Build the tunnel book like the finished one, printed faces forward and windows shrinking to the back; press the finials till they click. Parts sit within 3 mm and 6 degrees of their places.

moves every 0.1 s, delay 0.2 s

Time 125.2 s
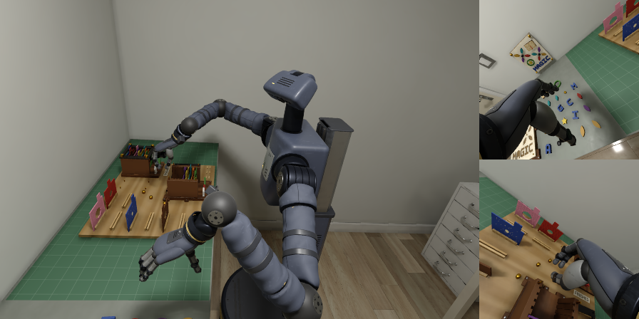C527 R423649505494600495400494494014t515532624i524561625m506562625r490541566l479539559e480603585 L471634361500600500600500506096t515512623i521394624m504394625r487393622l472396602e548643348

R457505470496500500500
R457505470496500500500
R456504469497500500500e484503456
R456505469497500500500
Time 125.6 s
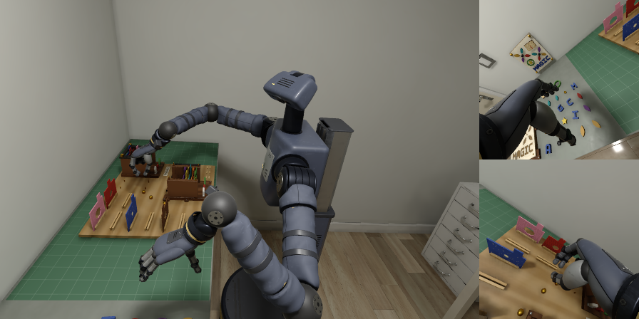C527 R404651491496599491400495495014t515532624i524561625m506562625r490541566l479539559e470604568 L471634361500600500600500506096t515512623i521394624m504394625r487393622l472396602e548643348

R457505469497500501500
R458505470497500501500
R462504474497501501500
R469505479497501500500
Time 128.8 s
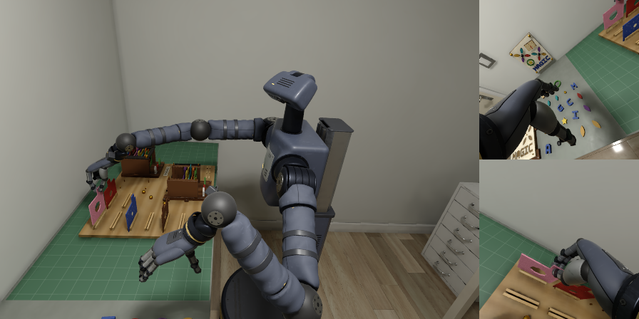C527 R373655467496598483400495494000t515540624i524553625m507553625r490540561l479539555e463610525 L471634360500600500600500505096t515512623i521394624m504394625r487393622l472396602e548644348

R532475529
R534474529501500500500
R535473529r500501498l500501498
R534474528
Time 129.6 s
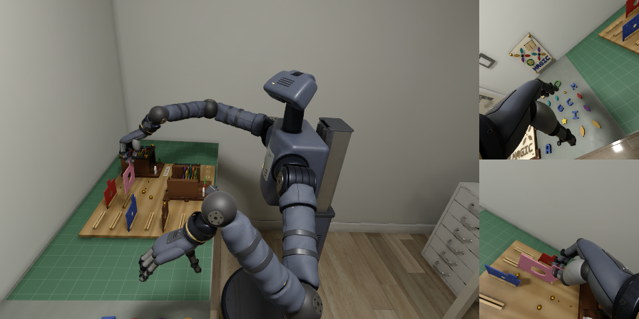C527 R399633490494599485400493495000t515540624i524553625m507553625r490542556l478541551e469598565 L471634361500600500600500505096t515512623i521394624m504394625r487393622l472396602e548643348

R539497534501500500500
R539497534501500500500e528498538
R539497533
R539497533502499500500
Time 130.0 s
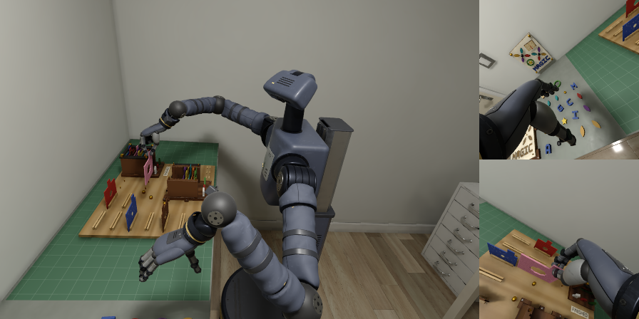C527 R415631505493599486400493495000t515540624i524553625m507553625r490542556l478541551e478597582 L471634361500600500600500505096t515512623i521394624m504394625r487393622l472396602e548643348

R538498532
R536500531
R532502528501500499500
R526505523
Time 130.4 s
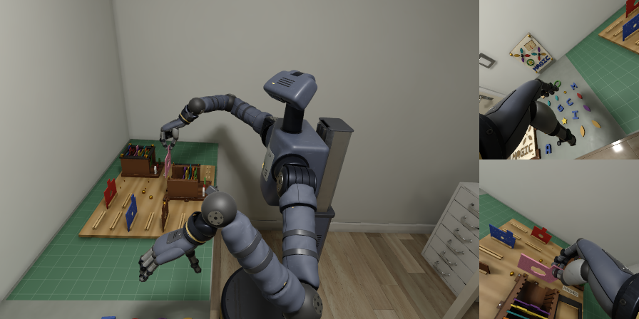C527 R432630519492599488400492495000t515540624i524553625m507553625r490542556l478541551e492598597 L471634361500600500600500505096t515512623i521394624m504394625r487393622l472396602e548643348

R516509514
R508511507
R502508502
R500504500
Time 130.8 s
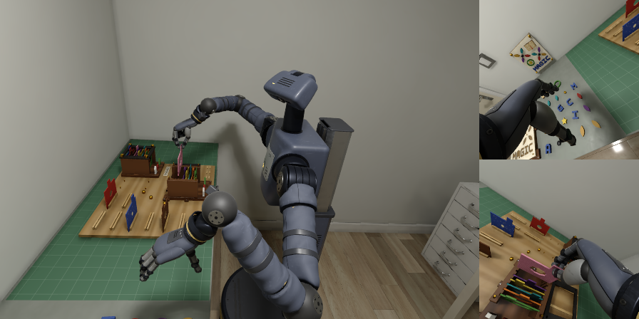C527 R442633528493599489400492495000t515540624i524553625m507553625r490542556l478541551e504600606 L471634361500600500600500505096t515512623i521394624m504394625r487393622l472396602e548643348

hold
hold
hold
R500499499502500500500
R499499498504499499500
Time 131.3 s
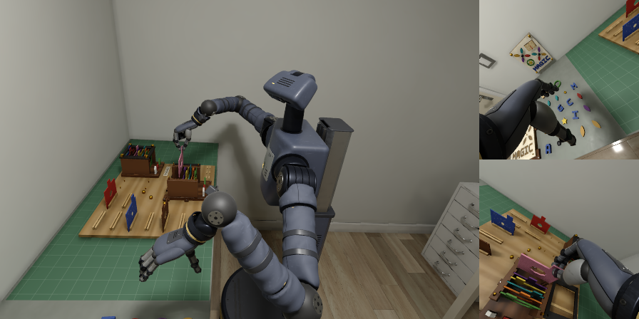C527 R442634528493599489400493495000t515540624i524553625m507553625r490542556l478541551e505601607 L471634361500600500600500506096t515512623i521394624m504394625r487393622l472396602e548643348

R499500498504499498500e493495496
R500503499
R500504500
R500505500
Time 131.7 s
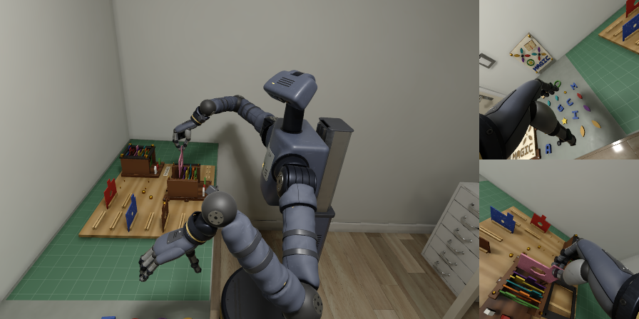C527 R442634527495600493400494494000t515540624i524553625m507553625r490542556l478541551e503600606 L471634361500600500600500506096t515512623i521394624m504394625r487393622l472396602e548643348

R500505499
R501504498
R500504498
R500505500499500500500
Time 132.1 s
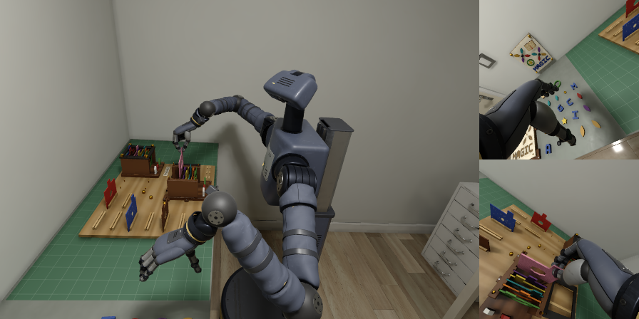C527 R442636527495600493400495494000t515540624i524553625m507553625r490542556l478541551e503601605 L471634361500600500600500505096t515512623i521394624m504394625r487393622l472396602e548643348

R500505502498500500500
hold
hold
hold
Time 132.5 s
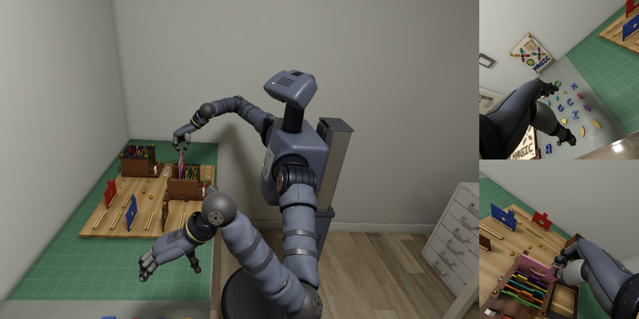C527 R442639527495600492400495494000t515540624i524553625m507553625r490542556l478541551e503602606 L471634361500600500600500505096t515512623i521394624m504394625r487393622l472396602e548643348

R500508503497500500500
R500519506495500500500
R501530505496500500500
R500536503497500500500
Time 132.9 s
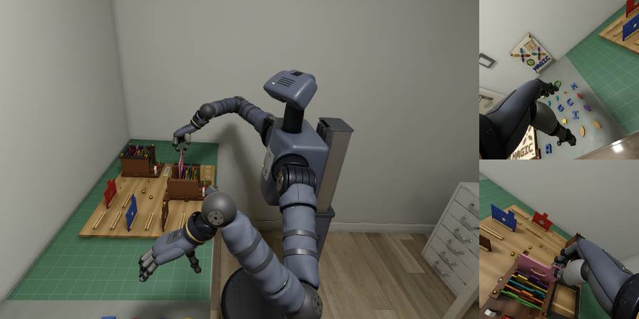C527 R442640527495599490400494494000t515540624i524553625m507553625r490542556l478541551e505603607 L471634360500600500600500506096t515512623i521394624m504394625r487393622l472396602e548643348

R500534501
R500528500e501505501
R500519500
R500510500t502513496i498493498m499493498r500501500
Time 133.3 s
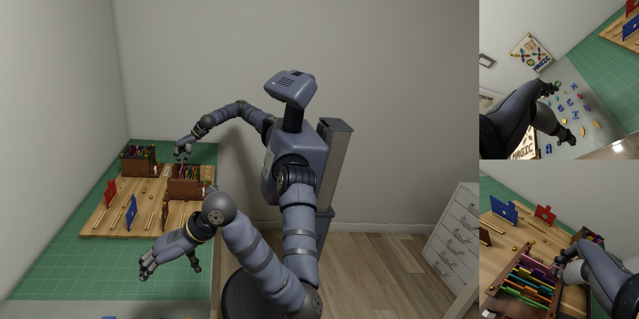C527 R442654529495599485400495494000t515540624i524553625m507553625r490542556l478541551e508608609 L471634361500600500600500505096t515512623i521394624m504394625r487393622l472396602e548643348

R500505500t501505498i500498499m500498499
Rt500499500i500501500m500501500r500499500
Rt500498500i500502500m500502500r500499500
Rt500497500i500503500m500503500
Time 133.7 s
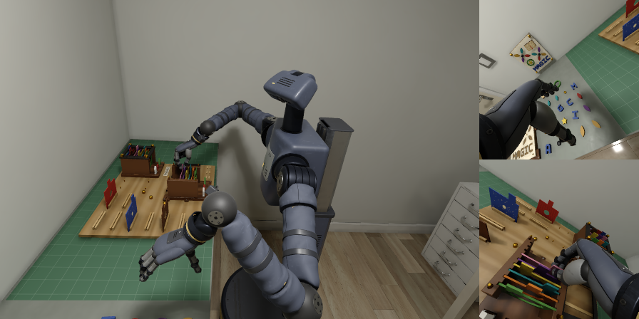C527 R442660529495599485400494494000t515539624i524553626m507553625r490543556l478541551e508609609 L471634361500600500600500505096t515512623i521394624m504394625r487393622l472396602e548643348

R500500500t500496500i500504500m500504500
Rt500494500i500507500m500507500r500500503l500500503
Rt500496500r500499504l500499503
Rm499504500r500499507l501498506
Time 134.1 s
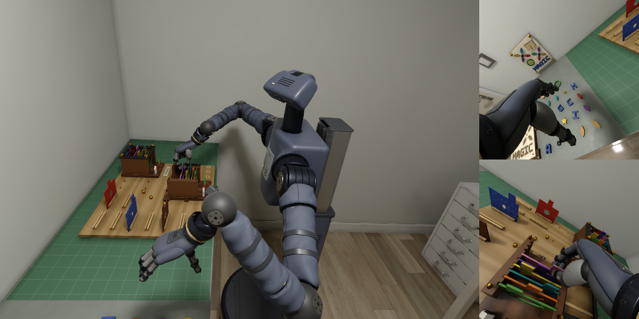C527 R442660529495599486400494494005t515536624i524556626m507556625r490542556l478541551e508609609 L471634361500600500600500505096t515512623i521394624m504394625r487393622l472396602e548643348

Ri500501500l500499504
Rr500500504
Rr500500502l500500502
Rr500500502
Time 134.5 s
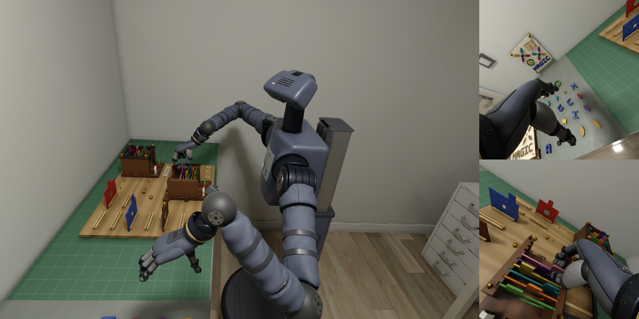C527 R442660529495599486400494494014t515532624i524562626m506562625r490541563l478540556e508609609 L471634361500600500600500506096t515512623i521394624m504394625r487393622l472396602e548643348

hold
Rl501500501
R500498500
R500491500
R500482499
R500475494
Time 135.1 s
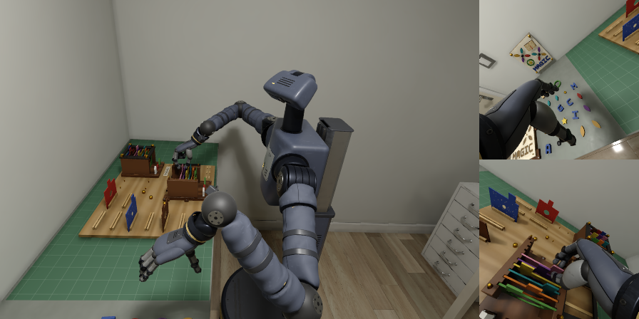C527 R442660529495599486400494494015t515532624i524562626m506562625r490541566l479539559e508609609 L471634361500600500600500505096t515512623i521394624m504394625r487393622l472396602e548643348

R500473488501500500500
R499481478502500500500
R498490468502500500500
R497498458502500499500e458494469
